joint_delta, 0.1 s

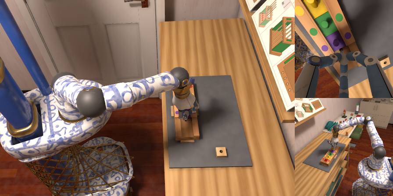R joints 77 57 78 101 -62 64 93, 516 -213 102, 17 0 -98, 25 -97 5, 13, tips 0 -14 145, 13 7 145, -13 8 145. Torso joints 535. Base. Camera 203 -817 1093, 14 59 -79, 95 -31 -6

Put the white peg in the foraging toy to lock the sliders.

R500502499499501500498487t500519489i474487482m525484481 B500500500
